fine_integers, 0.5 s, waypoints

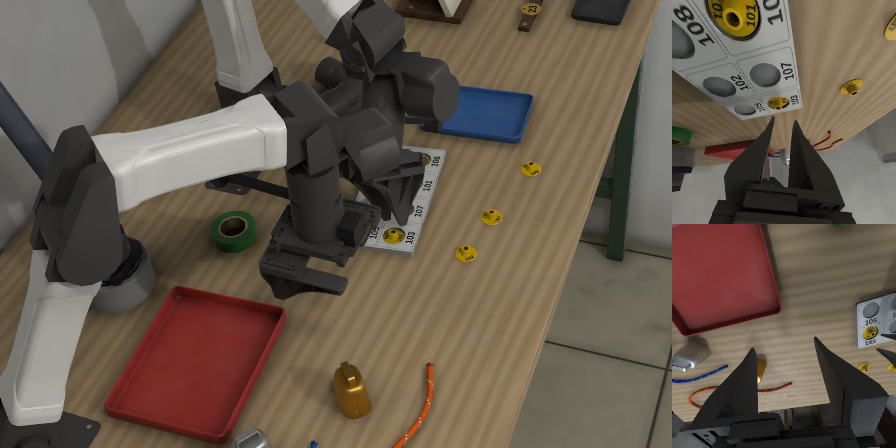R 269 9 107, -5 1 -100, 1 100 1, 75. L 332 182 46, 3 -53 -85, 94 -28 21, 25. Camera 763 -757 1083, -34 62 -71, 92 37 -12
26912,885,10722,-83,-30935,-196,7500,33208,18166,4574,21609,15068,-4036,2477

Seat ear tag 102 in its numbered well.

26892,900,10724,-76,-30935,-198,7500,38335,18107,4837,21266,16266,-4606,2483
